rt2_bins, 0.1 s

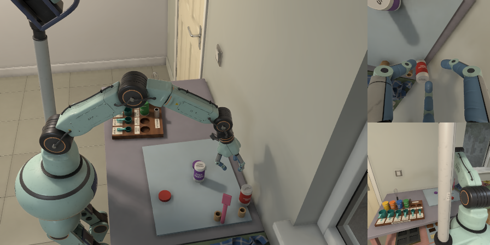R 667 -139 163, 27 -8 -96, 96 3 26, 56, tips 0 -36 147, 31 18 147, -31 18 147. Base. Camera 223 -1117 1344, 17 72 -67, 98 -19 4

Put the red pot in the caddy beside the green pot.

0 135 112 124 128 128 127 156 128 128 128 128 128 128 128 128 128 128 128 128
